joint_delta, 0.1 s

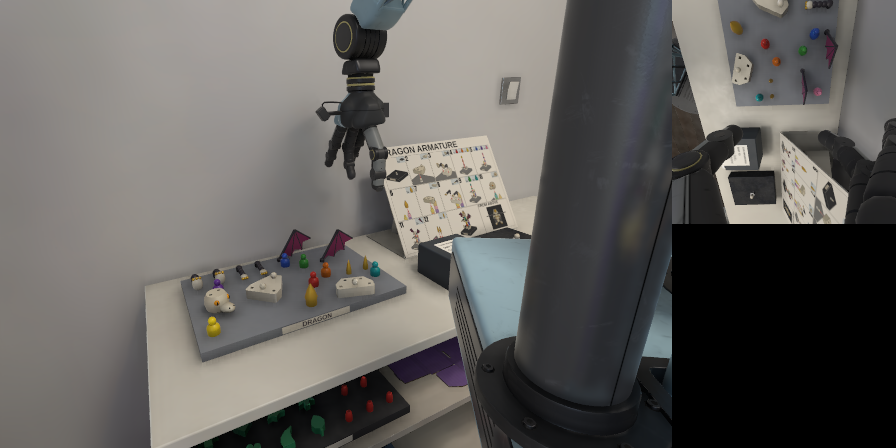R joints -22 28 19 104 -12 50 13, 581 379 234, 0 0 -100, 84 55 0, 103, tips 0 -68 176, 30 125 157, 0 58 178, -30 125 157. Torso joints 516. Camera -233 291 409, 93 17 -34, 17 -98 -4

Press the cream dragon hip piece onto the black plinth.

R441499460509523486680488t500509500i500500500m500496500r500500500
